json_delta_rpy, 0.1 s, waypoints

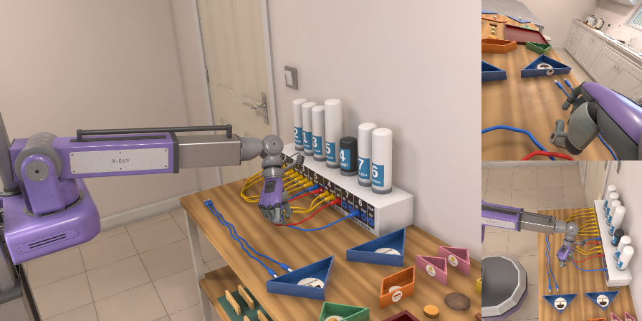R 641 -243 63, 22 -18 -96, -77 -64 -5, 7, tips 17 29 104, 18 66 105, 6 36 87, -9 31 78, -18 32 70. Base. Camera 52 -1288 767, 38 84 -38, 89 -45 -11

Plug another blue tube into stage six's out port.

{"arm": {"position": {"x": -59.3, "y": -59.7, "z": -13.8}, "rotation": {"roll": -1.3, "pitch": 1.9, "yaw": -19.5}, "thumb": {"thumb_x": -0.1, "thumb_y": 0.6, "thumb_z": -0.1}, "index": {"index_x": 0.0, "index_y": 0.1, "index_z": 0.0}, "middle": {"middle_x": 0.0, "middle_y": 0.0, "middle_z": 0.1}, "ring": {"ring_x": -0.4, "ring_y": -0.8, "ring_z": -1.0}, "little": {"little_x": 0.5, "little_y": 0.3, "little_z": 0.0}}, "base": {"forward": 0.0, "left": 0.2, "turn_left": 0.0}}
